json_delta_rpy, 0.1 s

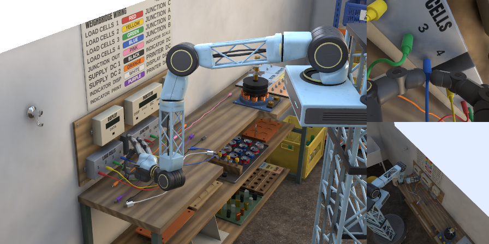R 788 -154 891, 69 -71 -12, -33 -46 82, 4, tips 0 -15 159, 30 93 176, 0 12 162, -30 94 177. Base. Camera 537 1766 2041, 1 -89 -45, -100 -1 1

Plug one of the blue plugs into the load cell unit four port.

{"arm": {"position": {"x": 1.9, "y": -1.2, "z": 0.3}, "grip": 0.00, "thumb": {"thumb_x": 0.0, "thumb_y": 2.0, "thumb_z": -1.6}, "middle": {"middle_x": 0.0, "middle_y": -2.9, "middle_z": -3.1}}}
